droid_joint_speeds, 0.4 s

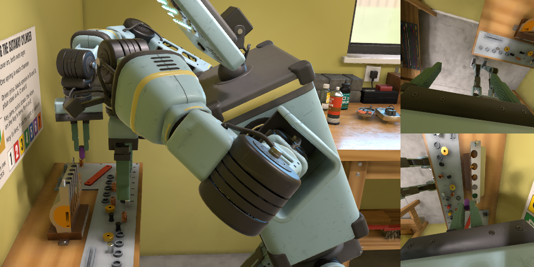R joints 145 15 -105 91 -62 84 -29, 481 -34 193, -1 -1 -100, 99 16 -1, 12. L joints 155 67 -94 124 120 -107 61, 352 306 267, 1 0 -100, 0 -100 0, 110. Torso joints 408. Base. Camera 310 1020 608, -12 -93 -34, -99 11 4

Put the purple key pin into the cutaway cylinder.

[-0.12, -0.36, 0.02, -0.44, -0.02, 0.01, -0.08, 1.00, 0.00, 0.00, 0.00, 0.00, 0.00, 0.00, 0.00, 0.00, 0.000, 0.000, 0.000, 0.000]
